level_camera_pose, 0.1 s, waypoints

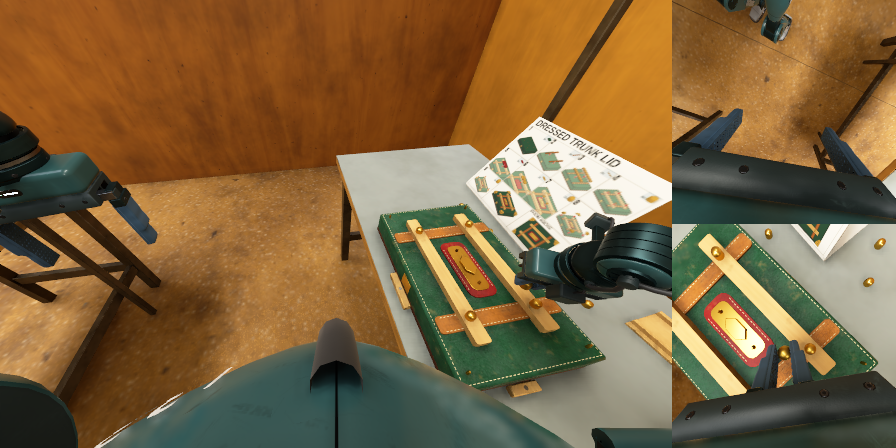R 386 399 235, 16 91 38, 93 -1 -37, 17. L -330 241 200, 0 100 1, -94 0 -34, 110. Base. Head 0 45. Camera 545, 0 71 71, 100 0 0
R596600309516591538593499463017 L417560300500600501406500466110 B500500500 E500500

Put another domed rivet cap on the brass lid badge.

R585604317517591537592499461000 E499500
